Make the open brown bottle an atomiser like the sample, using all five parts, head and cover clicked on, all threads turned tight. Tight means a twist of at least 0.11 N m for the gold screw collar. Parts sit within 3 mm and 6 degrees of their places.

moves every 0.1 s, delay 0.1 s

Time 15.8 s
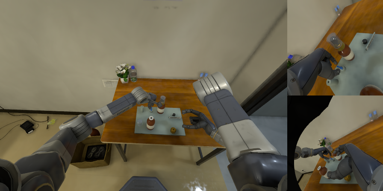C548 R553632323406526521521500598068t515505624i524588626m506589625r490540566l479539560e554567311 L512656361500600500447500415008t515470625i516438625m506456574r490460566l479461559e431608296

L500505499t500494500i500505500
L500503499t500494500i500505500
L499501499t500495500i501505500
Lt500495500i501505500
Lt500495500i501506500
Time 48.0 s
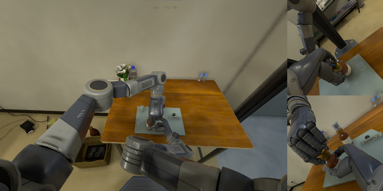C548 R511657331411526537539500592043t515517625i523575626m506575625r490543556l478542551e494596271 L510644331499600500506500600026t515482624i515425625m507457573r490459564l478460558e459575312

L499499500501455500500r500501501l500500501
L499499500500451500500r500501501e446506497
L500499500500451499500r500501501
L500499500500451499500e450502490
L500499500500451499500e455494489
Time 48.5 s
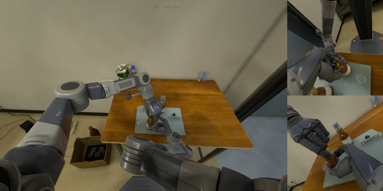C548 R511657331411526537539500592043t515517625i523575626m506575625r490543556l478542551e494596271 L510644331499600501431499572026t515482624i515425625m507457574r490460565l478461559e433577311

L499500500500452499500
L499499499500455499500e472474493
L500499499500464499500
L501500499500474500500
L501500499500479500500e505469503
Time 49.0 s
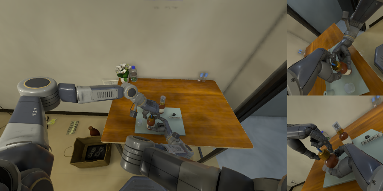C548 R511657331411526537539500592043t515517625i523575626m506575625r490543556l478542551e494596271 L510644332500600500400500491026t515482624i515425625m507457574r490460566l478461559e416564308

L500499500500480500500
L500499499500480500500e514468503
L500500498500480500500e511483502
L501499498499480500500
L500499499500480500500
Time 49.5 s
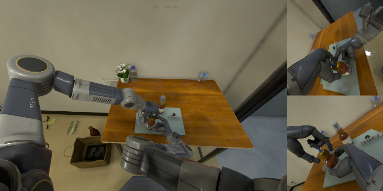C548 R511657331411526537539500592043t515517625i523575626m506575625r490543556l478542551e494596271 L510644332500600501409500459026t515482624i515425625m507457574r490460566l478461559e421551309

L500500500500480500500
L500500500500477500500
Re500500501 L500500499500467500500e505528503
L500499499501457500500
L501499499501452500500e529528508
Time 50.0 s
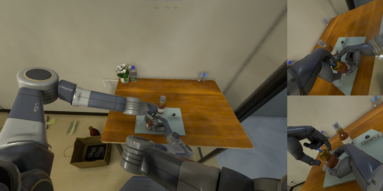C548 R511657331411526537539500592043t515517625i523575626m506575625r490543556l478542551e495596271 L509644332500600499438499422026t515482624i515425625m507457574r490460566l478461559e420562309

L501499499500450500500e540521509
L500500499500450500500
L500500498500451501500e546519504
L500500497500451501500
L501500497500451501500e542518497
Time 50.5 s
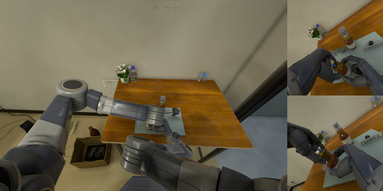C548 R511657331411526537539500592043t515517625i523575626m506575625r490543556l478542551e494596271 L509644332501600500526500403026t515482624i515425625m507457574r490460566l478461559e440576313

L501501497499451501500e540513495
L501501498499453500500t500496500i500504500e536498497
L500500498500462500500t500495500i500505500e527491499
L500498499500473500500t500495500i500505500e519489500
L500499499500486500500t500496500i500505500
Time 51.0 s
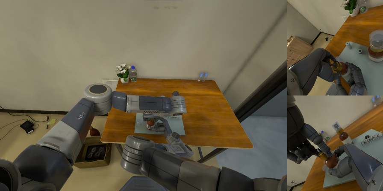C548 R511657331411526537539500592043t515517625i523575626m506575625r490543556l478542551e494596271 L509644331500600500591500459022t515479624i515428626m507457574r490460566l478461559e459579311

Lt500501500i500505500
Li499506500
L500500499500502500500t501494499i500505499
L500500499500510500500t501486497i501509497m500500497r500500498l501500498
L500499500500521500500t502481496i503514495r500500497
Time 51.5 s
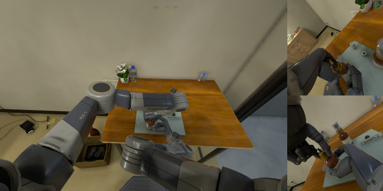C548 R511657331411526537539500592043t515517625i523575626m506575625r490543556l478542551e494595271 L509644331500600500595500469019t515479624i515433626m507457574r490460566l478461559e462577311

L500499500500534500500t501483496i503515495m500500497r500500497l501500497e481488505
L499499501501545500500t501483496i502516495m500500497r500500497
L499499500500548500500t501483496i502517495m500500497r500500497l500500498e468483505
L500499500500548500500t501482495m500500497r500500497l500500498
L500499500500549500500m500500497r500500497l500499498
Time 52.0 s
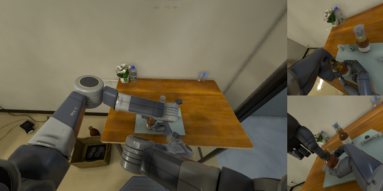C548 R511657331411526537539500592043t515517625i523575626m506575626r490543556l478542551e494596271 L509644331500600500546500411016t515476624i515433625m507457569r490460561l479461555e446569314

L500499500500549500500m500500497r500499497l500499498
L501499500500549500500i503518495m500500497l500499498e458481495
L501499499500549500500e462479493
L501499499500548500500t501483496m500499498r499499499l500499498e467477491
L502500499500546499500e479471492
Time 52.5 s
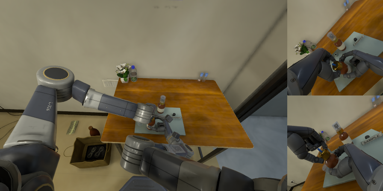C548 R511657331411526537539500592043t515517625i523575626m506575626r490543556l478542551e494596271 L509644332499600500464500407016t515475624i515433625m507457565r490459558l479459553e428562312

Rt501524494i500489498 L502499499499533499500
L502499499499518499500m500499499r500499499
L502499499499512499500
L501499499500511500500
L501500499500511500500
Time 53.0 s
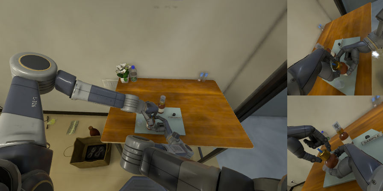C548 R511657331411526537539500592043t515517624i524574626m506575625r490543556l478542551e494595271 L510644332500600500420500440016t514475624i515432626m507455563r490458556l478459551e423549309

L501500498499512500500
L501499499500512500500e518479500
L501499500501511500500e505495500
L501500499500513501500
L501500498500518501500
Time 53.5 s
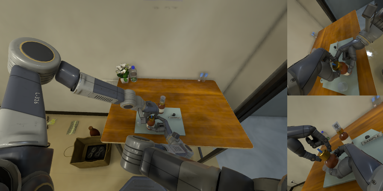C548 R511657331411526537539500592043t515517624i524575626m507575625r490543556l478542551e494596271 L510644332500600501409500459017t514475624i515433625m507455563r490458556l478459551e429541309

L500499497500521500500e465558496
L500499498500521500500e477557494
L501499498500521500500e488549494
L501499499500530500500
L501500499500541501500
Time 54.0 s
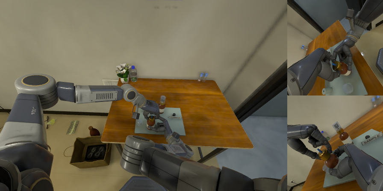C548 R511657331411526537539500592043t514517624i524574626m507575625r490543556l478542551e494596271 L510644332500600500400500495017t514475624i515433625m507455563r490458556l478459551e416568307

L501500498501547500500
R501500499t503525495 L501499498501549500500
L500499497500549501500e549500512
L500499497500549501500
L500499497500549501500e557490507
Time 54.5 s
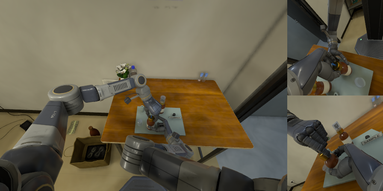C548 R511657331411526537539500592043t515517624i524574626m507575625r490543556l478542551e494595271 L510644331500600500432500573017t514475624i515433625m507455563r490458556l478459551e433579311

L499499498501549501500
L499499498501542501500e547491499
L498499498500532501500
L498500499500519501500t495482495r500499499
L499499499500507500500
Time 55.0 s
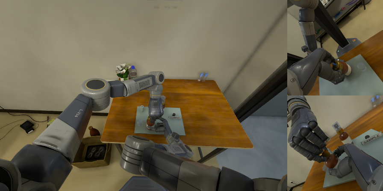C548 R511657331411526538539500592043t516516625i524574625m507574625r490543556l478542551e494595271 L510644331500600500506500600017t519476624i515433625m507455563r490458556l478459551e458574312

hold
hold
L499500499501497501500t499485496i503516495
L499500499501495501500t500493498i501507498
L499500499500496500500t501500500i500499500
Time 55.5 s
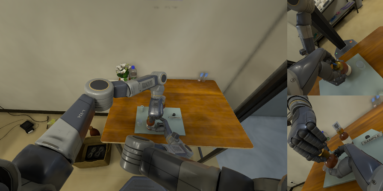C548 R511657331411526538539500592043t516516625i524574625m507574625r490543556l478542551e494595271 L510644331500600500511500599016t515475624i515434625m507455563r490457556l478459551e460574312

Lt501502500i500498500
Lt500503500i500497500
L499500499500498500500t501503500i500497500
L499500500500492500500t500505500i500493500m500501504r500501502l500501502
L500499500501484500500t500504500i500495500m500501506r500502506l501502505
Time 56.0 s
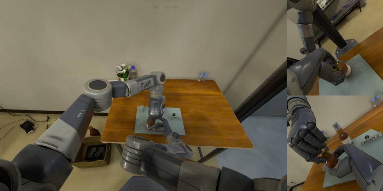C548 R511657331411526538539500592043t516517625i524575626m506574625r490543556l478542551e494596271 L510644331500600500506500600022t515479624i515430625m507455563r490457556l478459551e459575312

L500499500501474500500t500501500m499500506r500501505l500501504e475501503
L499500500500467499500t500494500i500505500m499501508r500501508l501501506
L499499500500471499500
L499499500500479500500t500495500i500505500e479501500
L500499500500489500500t500496500i500501500l500500501
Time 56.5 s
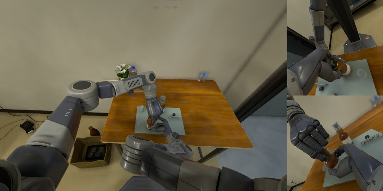C548 R511657331411526537539500592043t516517625i524575626m506574625r490543556l478542551e494596271 L510645331500600500460500592020t515478624i515428626m506457573r490460565l479461558e444577313

hold
Lt500501500i500502500
L500499499500502500500t500495499i501510498m500499499r500500499l500500499
L500499498500509500500t501489498i502515497m500500497r500500497l501500497
L500500498500518500500t501491498i501511498m500500497
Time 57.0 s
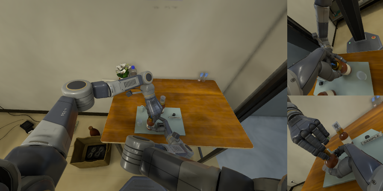C548 R511657331411526537539500592043t516517625i524575626m506575625r490543556l478542551e494596271 L510644332500600500452500588018t515476624i515429626m506457574r490460566l479461559e442576313

L501500498500528500500t500490498i501510498m500500497r500500497l501499497
L500500497500535500500t500488497i502512497m500500497r500500497e540495499
L500500497500532501500t499487497i502513497m500500497r500500497l500500498
L500499497501523500500t499485496i502515496m500500497r500500497l500500498
L499499498500512500500t498483495i503517495m500500497r500500497l500500498
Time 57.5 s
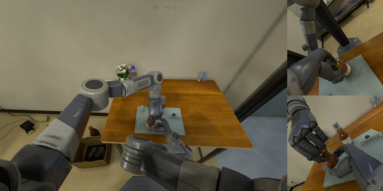C548 R511658331411526538539500592043t516516625i524575626m506574625r490543556l478542551e494596271 L510645331500600500505500600016t518475624i515431625m506457568r490460561l479460555e459575312

Rt500525494m499490498 L499499498500504501500t496482495m500500497l500499498
Lm500500497r500499498l500499498
Lt494483495m500499498
Rt501519496i499492498m500493498 Lt495487497i502513497
Rt500506499i500497499m500497499 L500499499500498500500t499496499i501504499m500500501
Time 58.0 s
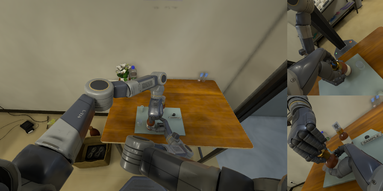C548 R511657331411526538539500592043t515516625i524574626m506574625r490543556l478542551e494596271 L510645331500600500512500599016t519475624i515432625m506456564r490459558l479459552e460574312

Rt500499500i500501500m500501500 L499499499500495500500t500501500i500499500r500501501l500500501
Rt500498500i500502500m500502500 Lt500502500i500498500
Rt500498500i500504500m500504500 Lt500503500i500497500
Rt500497500i500504500m500504500 L500494499t500504500i500496500
R501499499t500490500i500511500m500511500r500500503l501498503 L500488499t498504500m500501504r500500503l500500502
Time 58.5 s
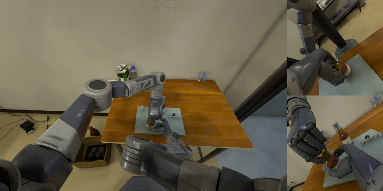C548 R511658331411526538539500592049t515513625i524577625m506577625r490543556l478542551e494596271 L510644331500600500507500600020t519478624i514429625m506456565r491460558l478459553e459575312

R504498497i500511500m500511500r500499503l501497504e500505496 L500478499t497503500m500500506r500500504l500500503
R509497495t500494500r500498507l500499503e500509492 L502472500500498499500t497495500i501505500m500500508r499500507l501502507e496485503
R516495492r500499504l500500502e502513489 L513481505501490498500t498495500i501504500l501502505e505490500
R523492489l500500502e505516489 L526493512502481497500t499490499i501509499m500500501r500499501l500501501
R531490487t500501500r500500502e509517495 L534501516502475496500t499499500i500502500m500499501r500500501l500500501
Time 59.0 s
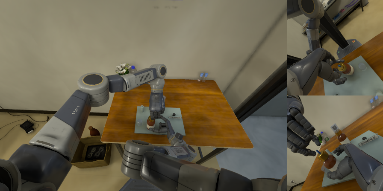C548 R517656329411526537539500592071t515504625i524589625m506589625r490541562l478540555e495601266 L514634333502600501497499600018t516477624i515429625m506457573r490460566l479461559e460570313

R536489484l500500502e514519500 L537504518502471495500t500493499i501507499m500499500r500500499l500500499
R540487482r500500502e517525493 L537506518503470495500t500502500i500499500m500500502r500500501l500500501
R541486482r500500502l500500502e521528491 L535508517504470495500
R541485481e524530488 L532511515504469495500i499497501m500500501
R541485482l501500501e527529490 L530513514504469495500
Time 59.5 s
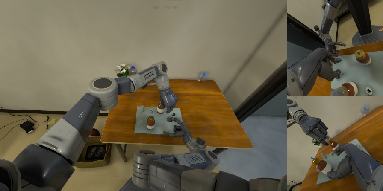C548 R535650321411526537539500592070t515504625i524589625m506589625r490541565l478540558e502611264 L532637342507599508449497586014t515474624i516433625m506457574r490460566l478461559e465572311

R536487484e527524492 L527517513505469495500
R531490486l501499501e525522488 L525520511505470495500
R521493490e519516489 L521524509505470495500
R512495494e511508495 L518528507505470496500
R505497497e505503499 L512530505505472497500
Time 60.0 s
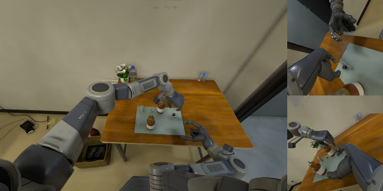C548 R554644313411526537539500592070t515504625i524589625m506589625r490541566l479539559e516624258 L547647350506598520410497543016t515475624i515431626m506457574r490460566l478461559e461578311

L507529503505476497500
L503523500504483497500
L501514498502489498500
L500506498
hold
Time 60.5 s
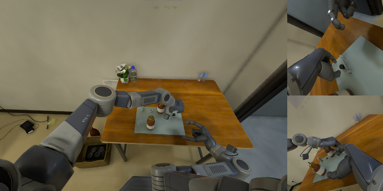C548 R555643312411526537539500592070t515504625i524589625m506589625r490541566l479539560e517625257 L551661352501596527400500505016t515475624i515431626m506457574r490460566l478461559e460581311

L499500499
hold
L499500499
L500505500
L500511500
L500514500
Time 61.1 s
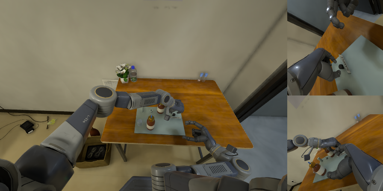C548 R555643312411526537539500592070t515504625i524589625m506589625r490541566l479539560e517625257 L551662353501596528400500504016t515475624i515431626m506457574r490460566l478461559e461582310

L500512500t500497501i500505500
L499508499t500496501i500506500
L499504499t500495500i500507500
Lt500494500i501507500
Lt500495500i501507500
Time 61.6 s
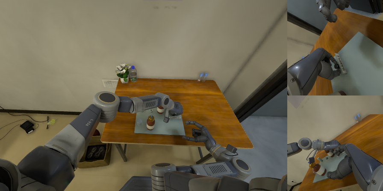C548 R555643312411526537539500592070t515504625i524589625m506589625r490541566l479539560e517625257 L551668353501596527400500504010t515472625i515437626m506457574r490460566l478461559e463587308

Lt500499499i501504499
Lt500495498i501507497m500500499r500500499l501500499
Lt500493498i501507497m500500497r500500497l501500497
hold
Lm500500497r500500497l500500497
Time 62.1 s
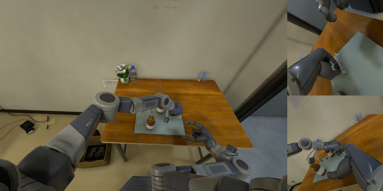C548 R555643312411526537539500592070t515504625i524589625m506589625r490541566l479539560e517625257 L551668353501596528400500504007t515470624i516441625m506456573r490460565l479461558e463587308

Lm500500497r500500497
L500496499m500500497r500500497l500499498
L500491499
L499482499501498500500m500500497r500499498l500499499e497483507
L499472498500497500500t501494499i501505499e494472509
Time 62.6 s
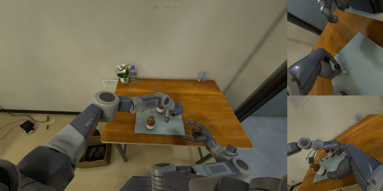C548 R555643312411526537539500592070t515504625i524589625m506589625r490541566l479539560e517625257 L551666353501596528400500504007t515470625i516441625m506456569r490460560l479460554e462583310

L497462497500496500500t501495499i500504499m500500499r500499500
L494456495500494500500
L490453494500493500500m500500501
L485454491500493500500l500500501e485450503
L478459488499492500500e483447499
